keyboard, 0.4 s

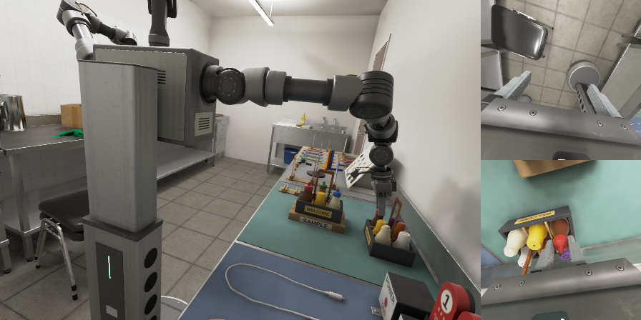R 547 351 780, 20 98 -8, 36 0 93, 27. L -596 77 1332, 0 100 0, 94 0 -34, 110. Base. Camera 462, 3 27 96, 99 -10 0

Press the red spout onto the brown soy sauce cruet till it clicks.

R> r6 z14
